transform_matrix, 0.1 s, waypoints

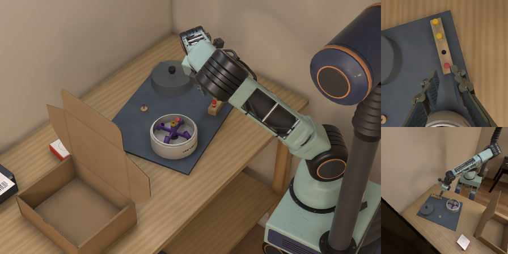R 475 -199 110, 2 -35 -94, -100 -8 1, 24. Base. Camera -252 1063 1418, 38 -60 -71, -85 -53 -1
matrix: 0.079 -0.997 0.024 0.475 -0.933 -0.082 -0.351 -0.199 0.351 0.005 -0.936 0.110; gripper: 0.024
base: 0.000 0.000 0.000

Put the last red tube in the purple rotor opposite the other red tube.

matrix: 0.076 -0.997 0.024 0.473 -0.933 -0.080 -0.352 -0.213 0.352 0.004 -0.936 0.092
